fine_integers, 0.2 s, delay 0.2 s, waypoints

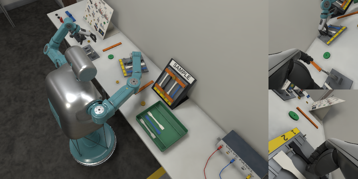R 621 144 27, 13 0 -99, 34 94 5, 7, tips 15 34 125, 21 55 126, 4 56 126. L 369 439 172, 0 0 -100, -94 34 0, 96, tips 15 12 123, 21 -106 124, 4 -106 125. Base. Camera -36 -774 1281, 33 45 -83, 81 -59 0
62084,14382,2696,5311,29669,394,654,1548,3402,12459,2068,5537,12558,366,5575,12556,36862,43916,17189,-18023,25722,-1,9600,1518,1200,12309,2117,-10566,12424,410,-10620,12530,0,0,0

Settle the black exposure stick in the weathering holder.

62098,14384,2752,5104,29710,412,0,1448,4002,12260,2090,5260,12429,378,5405,12490,36830,43885,17108,-18026,25724,-3,9600,1518,1200,12309,2119,-10566,12424,410,-10620,12530,44,-24,-5
